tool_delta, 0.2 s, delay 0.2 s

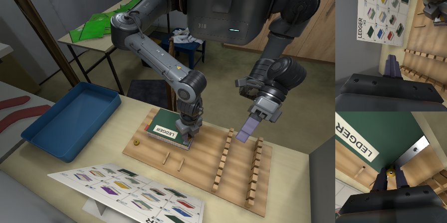R 43 634 379, 0 100 0, 86 0 51, 25. L 185 443 257, -53 65 -54, 29 74 60, 0. Base. Camera 704, -6 77 64, 100 7 0

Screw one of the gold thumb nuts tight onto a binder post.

R500500501500500596476 L500500500500500500501
